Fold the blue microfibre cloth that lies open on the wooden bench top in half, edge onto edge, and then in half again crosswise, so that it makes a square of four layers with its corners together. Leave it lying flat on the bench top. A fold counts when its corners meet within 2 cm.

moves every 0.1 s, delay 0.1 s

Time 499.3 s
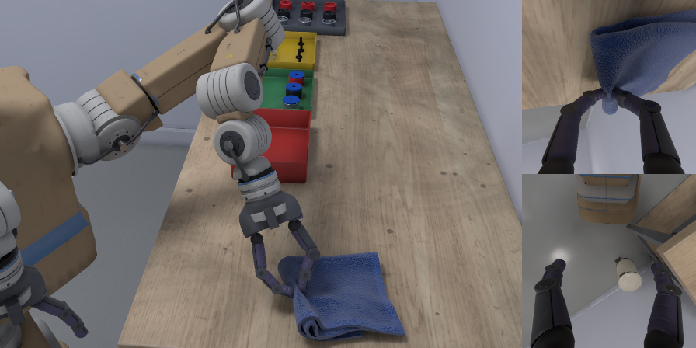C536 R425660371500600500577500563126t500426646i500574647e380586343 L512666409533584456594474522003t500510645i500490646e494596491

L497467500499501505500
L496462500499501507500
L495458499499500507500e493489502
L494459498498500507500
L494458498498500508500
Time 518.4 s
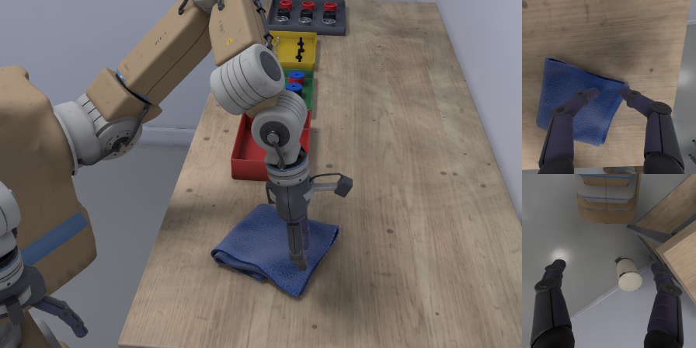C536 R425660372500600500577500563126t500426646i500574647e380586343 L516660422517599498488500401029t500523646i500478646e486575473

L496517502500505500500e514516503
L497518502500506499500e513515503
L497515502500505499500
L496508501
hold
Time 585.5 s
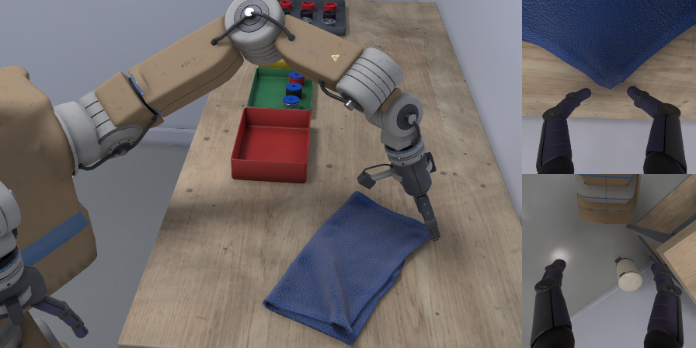C536 R425660371500600500577500563126t500426646i500574647e380586342 L572668450538593502495500600054t500536646i500465647e498591475

L499505500
L498502500
hold
hold
hold
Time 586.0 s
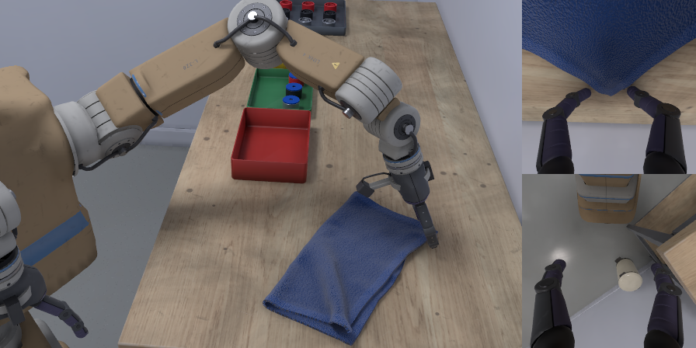C536 R425660371500600500577500563126t500426646i500574647e380586342 L572672450538592502495500600054t500536646i500465647e498592476

hold
Lt500495500i500505500
hold
Lt500495500i500505500
Lt500495500i500505500
Lt500495500i500505500
Lt500495500i500505500
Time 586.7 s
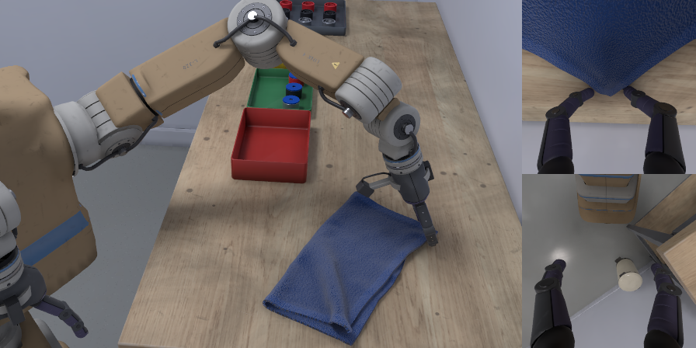C536 R425660371500600500577500563126t500426646i500574647e380586342 L572672449538592502495500600043t500530646i500470647e498592476

Lt500495500i500505500
Lt500495500i500505500
Lt500495500i500505500
Lt500495500i500505500
Lt500495500i500505500
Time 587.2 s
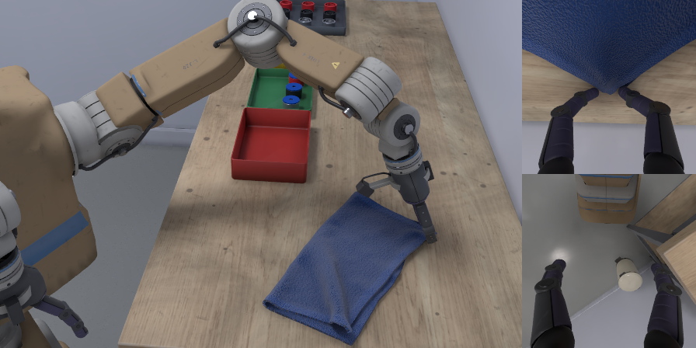C536 R425660371500600500577500563126t500426646i500574647e380586342 L572672449538592502495500600027t500521646i500478647e498592476

Lt500495500i500505500
Lt500495500i500505500
Lt500495500i500505500
Lt500495500i500505500
Lt500495500i500505500
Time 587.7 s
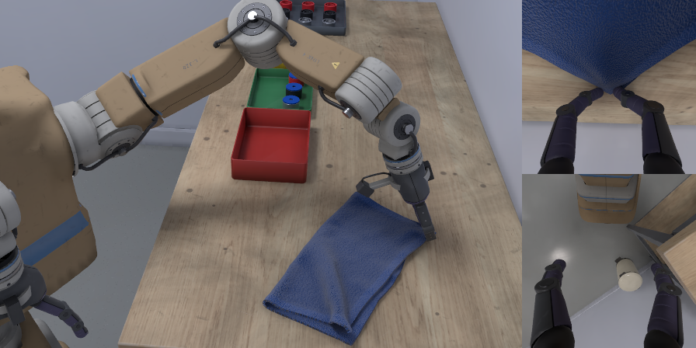C536 R425660371500600500577500563126t500426646i500574647e380586342 L572672449538592502495500600012t500514646i500485647e498592476

Lt500495500i500505500
Lt500495500i500506500
Lt500495500i500506500
Lt500495500i500506500
Lt500494500i500506500
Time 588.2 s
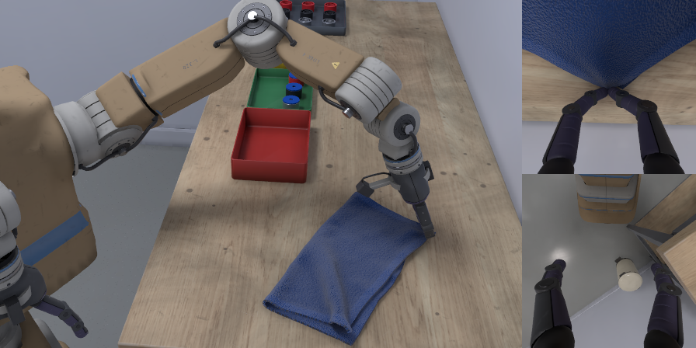C536 R425660371500600500577500563126t500426646i500574647e380586342 L572672449538592502495500600000t500506646i500492647e498592476

Li500507499
Lt500486493i500521489
Lt500474483i500539474
Lt500466475i500548460
Lt500467476
Lt500468477
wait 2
L498494501t500473481i500543467
L498489501t500496494i500518487
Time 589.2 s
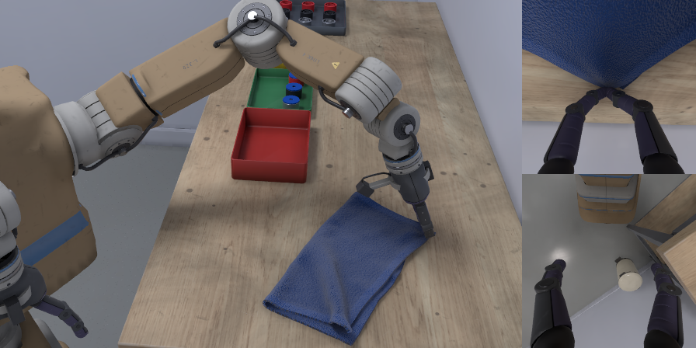C536 R425660371500600500577500563126t500426646i500574647e380586342 L572672449538592502495500600000t500502646i500493648e498592476

L499485500t500522500i500485498
L499484500t500527501i500472499
L498484500t500525501
L498485500t500515500
L498487501
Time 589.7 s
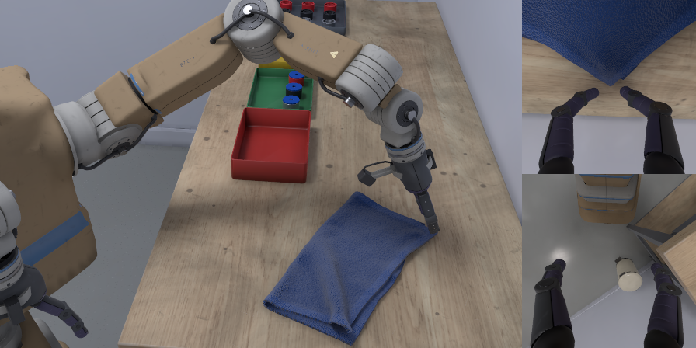C536 R425660371500600500577500563126t500426646i500574647e380586342 L572665449538592502495500600039t500528646i500472647e497590475

L498490501i500497500
L499493500
hold
hold
hold
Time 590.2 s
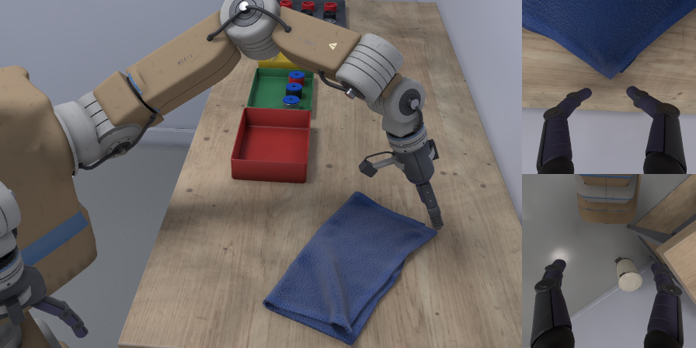C536 R425660371500600500577500563126t500426646i500574647e380586342 L572661450538592502495500600053t500535646i500465647e496588474

L493497497501505500500t500499500i500502500
L489496492501510501500t500495499i500508498
L486494489500514501500t500499500i500502500
L483494486500517501500i500499500
L481494485500519501500
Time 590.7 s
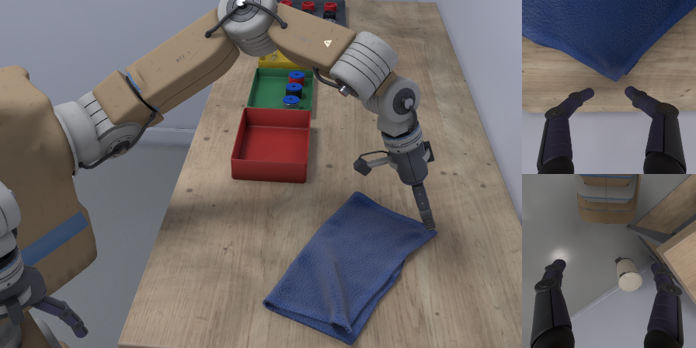C536 R425660371500600500577500563126t500426646i500574647e380586342 L569660446537593498507499600046t500532646i500470646e495587476

L480494485500520501500
L480495485500520501500
L481496486501519500500
L481497486501519500500
L480498487500519501500
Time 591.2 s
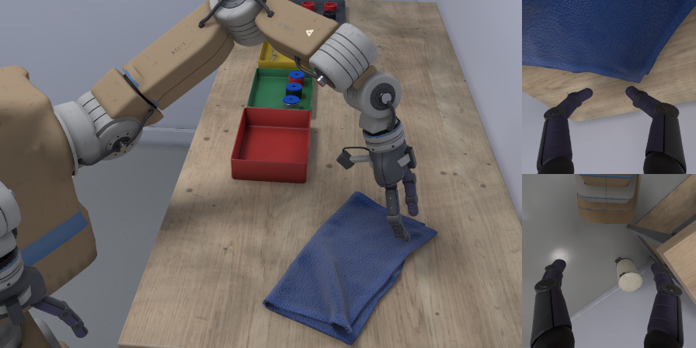C536 R425660372500600500577500563126t500426646i500574647e380586342 L559659438533593486542498591050t500534646i500467646e492585482

L480498487500519502500
L480499488500519501500
L479499488500520501500
L479499489500519501500
L479499488501519501500
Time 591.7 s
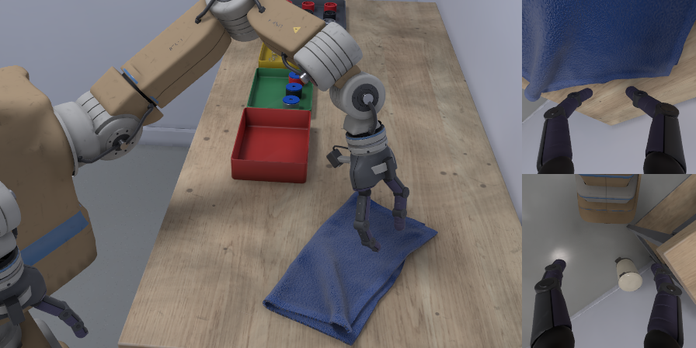C536 R425660372500600500577500563126t500426646i500574647e380586342 L549659430525594476572499570050t500534646i500467646e490584485

L478499487501519501500
L477499486500519501500
L475501483500520501500
L475506477500519501500
L475510471500518501500
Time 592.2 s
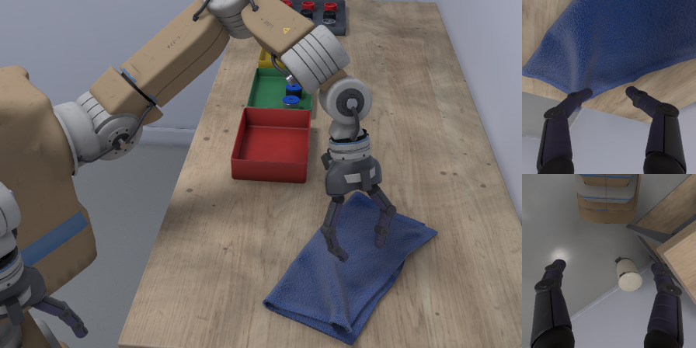C536 R425660372500600500577500563126t500426646i500574647e380586342 L537660423514594470591499540050t500534646i500467646e489583485

L480512473500515501500
L486510479500510501500
L492506489500505500500
hold
hold
